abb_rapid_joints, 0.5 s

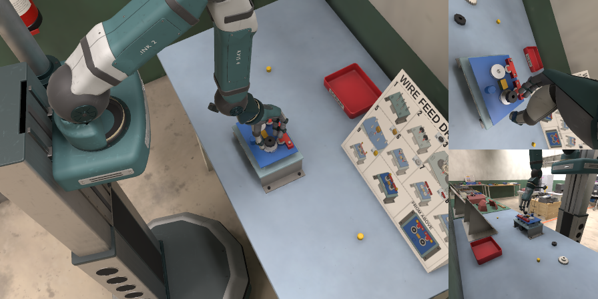R joints -9 54 134 -37 -33, 425 52 1010, 0 -33 -94, 80 56 -19, 45, tips 15 17 124, 24 77 126, 7 77 126. Torso joints 937. Base. Camera 315 -617 2138, -1 51 -86, 98 -18 -12
MoveAbsJ [-9.0,54.2,133.7,-37.3,-32.6], vmax, fine, tool0;
g_MoveTo 44.7;
Set_thumb [15.1,17.0,124.3];
Set_index [23.9,76.6,125.8];
Set_middle [6.6,76.9,125.6];
Set_torso [937.0];
Set_base [0.0,0.0,0.0];

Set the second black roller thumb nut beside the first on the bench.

MoveAbsJ [-7.5,59.1,136.0,-52.8,0.1], vmax, fine, tool0;
g_MoveTo 44.6;
Set_thumb [14.5,16.9,124.5];
Set_index [23.7,77.0,125.7];
Set_middle [6.7,76.9,125.7];
